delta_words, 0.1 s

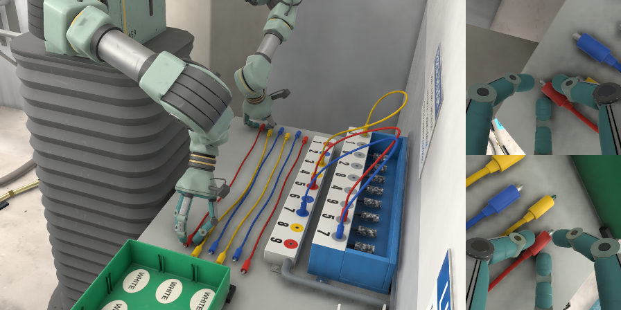R -71 711 822, -16 83 -54, -97 -23 -7, 22, tips 0 -19 146, 17 10 146, -16 10 146. L 122 711 1375, 22 83 51, 70 23 -67, 23, tips 0 20 147, 17 -10 147, -16 -9 146. Base. Camera 730, 2 52 85, 100 -4 0

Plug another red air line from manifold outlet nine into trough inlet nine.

R left 6 down 1 away 4 tipnear 7 cw 2 tipleft 4 open 1t500499500i500500500m498500501 L left 13 down 1 away 2 tipaway 8 ccw 4 tipright 1 open 1t500500500i500500500m499499501 B500500500
